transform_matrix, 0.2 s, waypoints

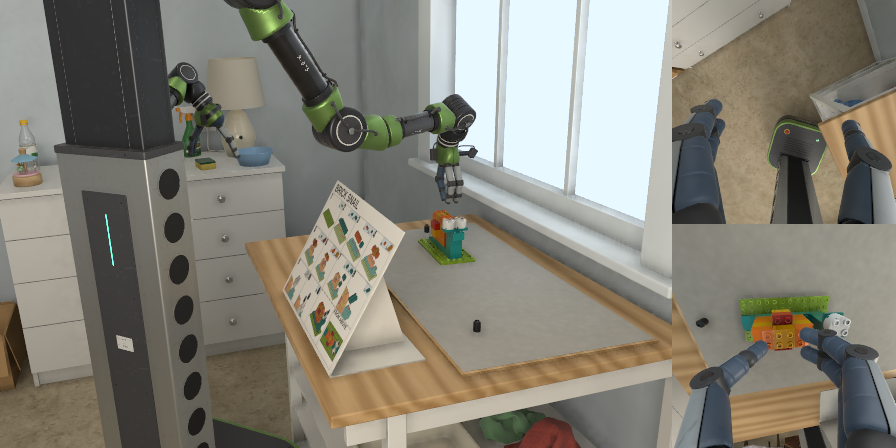R 557 -493 158, -10 -7 -99, -74 -66 12, 35, tips 0 -26 145, 12 25 146, -12 26 146. L 475 220 256, 19 10 -98, 19 -98 -6, 126, tips 0 75 145, 12 -74 147, -12 -74 147. Base. Camera -1098 -1011 634, 84 44 -30, 45 -89 -4
right matrix: 0.666 -0.740 -0.096 0.557 -0.746 -0.662 -0.073 -0.493 -0.010 0.120 -0.993 0.158; gripper: 0.035; thumb: 0.000 -0.026 0.145; index: 0.012 0.025 0.146; middle: -0.012 0.026 0.146
left matrix: 0.964 0.189 0.187 0.475 0.174 -0.980 0.097 0.220 0.202 -0.061 -0.978 0.256; gripper: 0.126; thumb: 0.000 0.075 0.145; index: 0.012 -0.074 0.147; middle: -0.012 -0.074 0.147
base: 0.000 0.000 0.000

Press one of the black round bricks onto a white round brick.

right matrix: 0.292 -0.951 -0.101 0.621 -0.956 -0.291 -0.032 -0.439 0.001 0.106 -0.994 0.145; gripper: 0.036
left matrix: 0.964 0.189 0.186 0.475 0.174 -0.980 0.096 0.220 0.201 -0.060 -0.978 0.256
